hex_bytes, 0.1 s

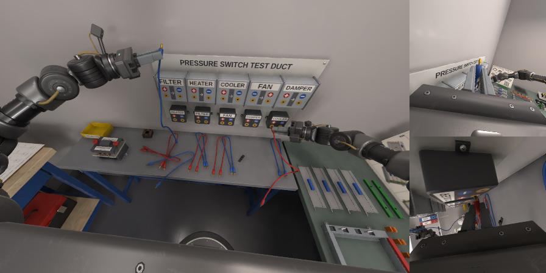R 375 525 507, -76 38 53, 42 91 -4, 12. L -148 154 480, 94 -12 33, 33 0 -94, 12. Base. Head 6 49. Camera 1533, 0 75 66, 100 0 0

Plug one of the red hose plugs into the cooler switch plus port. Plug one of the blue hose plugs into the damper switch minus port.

82F7FE813800800800FEF800800800800800800FFF800800800800800
